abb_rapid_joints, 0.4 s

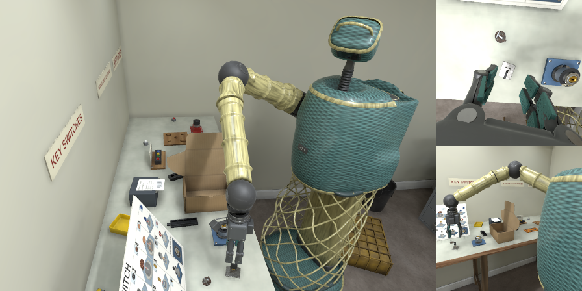R joints 117 -9 55 80 -52 -61 100, 702 291 105, 0 0 -100, -48 -88 0, 56. Torso joints 639. Base. Camera 1048 806 850, -40 -77 -50, -90 43 5
MoveAbsJ [117.0,-9.4,55.3,80.1,-52.2,-61.0,99.7], vmax, fine, tool0;
g_MoveTo 55.6;
Set_torso [639.3];
Set_base [0.0,0.0,0.0];

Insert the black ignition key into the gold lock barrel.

MoveAbsJ [116.3,-10.6,53.9,79.5,-51.8,-59.6,102.7], vmax, fine, tool0;
